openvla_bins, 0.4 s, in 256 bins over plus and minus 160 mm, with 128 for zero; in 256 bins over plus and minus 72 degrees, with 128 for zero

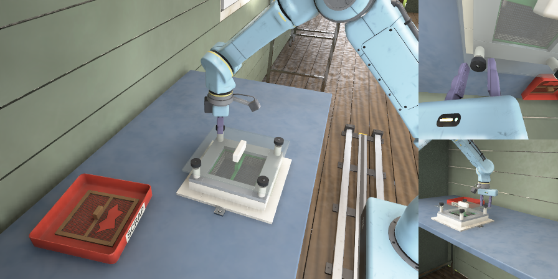R 31 -31 880, 1 82 58, -1 58 -82, 36. Base. Camera 585, 0 -81 -58

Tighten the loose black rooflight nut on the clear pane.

138 125 133 128 55 77 126 128 128 128
